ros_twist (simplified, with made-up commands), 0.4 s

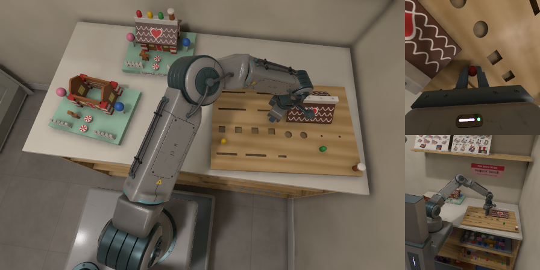R 533 -383 32, 0 0 -100, -86 51 0, 19. Base. Camera 144 -149 797, 34 5 -94, 13 -99 0

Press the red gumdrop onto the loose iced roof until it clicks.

twist: {linear: {x: 0.000, y: 0.000, z: 0.021}, angular: {x: 0.00, y: 0.00, z: 0.00}}
gripper: {position: 0.000}
cmd_vel: {linear: {x: 0.000, y: 0.000}, angular: {z: 0.000}}
